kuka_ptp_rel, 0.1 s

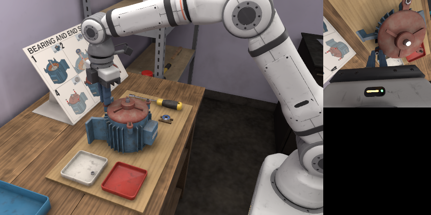R joints -9 35 75 0 70 119, 671 99 155, -1 0 -100, -94 33 1, 10. Torso joints 395. Camera 227 622 602, 35 -74 -57, -89 -46 5

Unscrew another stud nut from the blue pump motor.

PTP_REL {A1 0.01, A2 -0.01, A3 0.01, A4 0.03, A5 0.00, A6 -12.21}
GRIP(0.1)
